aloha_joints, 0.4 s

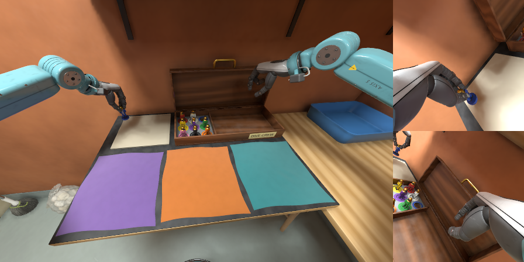R joints 102 56 -74 92 -95 52 -172, 644 -246 199, 26 15 -95, 83 48 30, 11, tips 15 28 124, 16 65 125, 7 44 74. L joints 104 49 -86 80 74 -56 25, 680 295 117, 9 -2 -100, -98 18 -9, 7, tips 15 -36 124, 21 -58 126, 4 -58 125. Torso joints 227. Base. Head -3 43. Camera 185 -4 426, 73 -4 -68, -5 -100 0
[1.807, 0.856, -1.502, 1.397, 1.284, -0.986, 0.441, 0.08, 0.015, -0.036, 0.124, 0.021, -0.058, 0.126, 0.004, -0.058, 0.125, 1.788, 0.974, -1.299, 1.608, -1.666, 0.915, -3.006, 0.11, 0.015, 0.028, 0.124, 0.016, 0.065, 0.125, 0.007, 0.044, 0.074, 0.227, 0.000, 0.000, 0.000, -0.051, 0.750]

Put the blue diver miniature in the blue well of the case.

[1.866, 0.755, -1.498, 1.442, 1.236, -1.081, 0.586, 0.00, 0.017, -0.043, 0.122, 0.021, -0.052, 0.124, 0.004, -0.057, 0.124, 1.787, 0.974, -1.299, 1.608, -1.666, 0.915, -3.006, 0.11, 0.015, 0.028, 0.124, 0.015, 0.064, 0.125, 0.007, 0.044, 0.073, 0.227, 0.000, 0.000, 0.000, -0.051, 0.747]
